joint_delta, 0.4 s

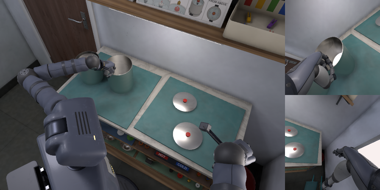R joints -12 138 33 114 110 -56 50, 487 -235 435, 0 0 -100, 100 0 0, 96, tips 15 -12 123, 21 106 124, 4 106 125, -13 107 122, -28 104 102. L joints 99 111 -101 125 58 -64 50, 376 526 195, 0 0 -100, -87 -50 -1, 0, tips 18 -41 106, 19 -54 108, 7 -45 63, -10 -42 57, -22 -42 51. Torso joints 731. Base. Camera 109 -280 1113, 31 51 -80, 86 -52 1

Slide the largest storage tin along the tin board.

L497500495500497504503500t500502500i500498500m500500500r500500500l500500500 B500500500
